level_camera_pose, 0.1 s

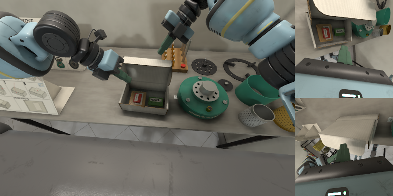R 56 261 394, -55 81 -22, 84 53 -13, 0. L -74 289 264, 56 82 12, 78 -48 -40, 0. Base. Head 5 58. Camera 534, 0 85 53, 100 0 0
R514565349445581478584553487000 L482572316556582512578452460000 B500500500 E500500

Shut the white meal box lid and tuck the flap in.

R510565350445579474583549474000 L486573314554583512582451471001
